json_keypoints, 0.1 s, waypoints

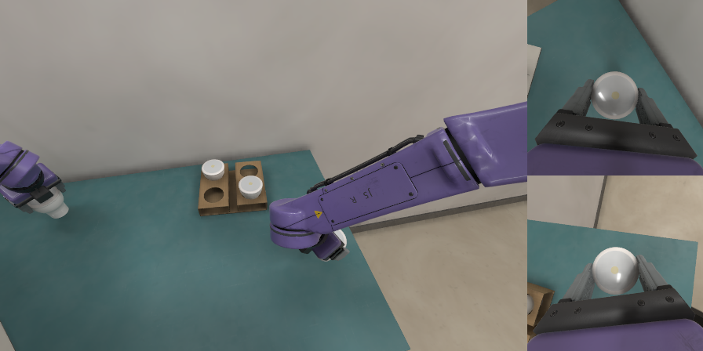R 395 -147 142, 29 -49 -82, -85 -52 1, 72. L 514 606 128, 26 43 -86, 85 -52 -1, 73. Base. Camera 130 1 640, 68 1 -73, 2 -100 0
{"right": {"points": [359.5, -87.9, 240.3, 434.0, -122.7, 141.4, 355.2, -170.8, 142.1]}, "left": {"points": [483.1, 553.6, 231.5, 553.9, 581.4, 127.6, 474.2, 629.9, 128.1]}, "base": [0.0, 0.0, 0.000]}

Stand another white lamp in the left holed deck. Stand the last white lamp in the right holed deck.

{"right": {"points": [393.6, -66.6, 256.8, 470.1, -89.3, 158.6, 412.0, -144.2, 158.6]}, "left": {"points": [486.8, 497.8, 241.7, 556.3, 516.4, 137.7, 496.4, 569.1, 137.7]}, "base": [-0.2, 0.0, 0.001]}
